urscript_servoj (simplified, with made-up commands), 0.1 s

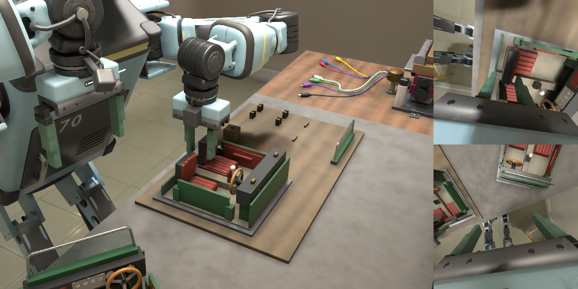R joints 153 45 -90 116 123 -101 73, 389 -188 237, 0 0 -100, 0 -100 0, 110. L joints 126 34 -85 127 -80 93 12, 372 105 81, 0 0 -100, 99 16 0, 40. Torso joints 380. Base. Camera 925 -559 609, -52 68 -51, 78 62 2
right: servoj([2.6782, 0.7887, -1.5751, 2.0163, 2.1422, -1.7594, 1.2825])
right: rq_move(0)
left: servoj([2.1998, 0.5918, -1.4873, 2.2097, -1.4007, 1.6302, 0.2155])
left: rq_move(163)
set_torso([0.380])
set_base([0.000, 0.000, 0.0000])

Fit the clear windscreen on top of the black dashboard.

right: servoj([2.6724, 0.7900, -1.5785, 2.0206, 2.1384, -1.7542, 1.2829])
left: servoj([2.1974, 0.4819, -1.5014, 2.1326, -1.4145, 1.6168, 0.2470])
set_torso([0.382])
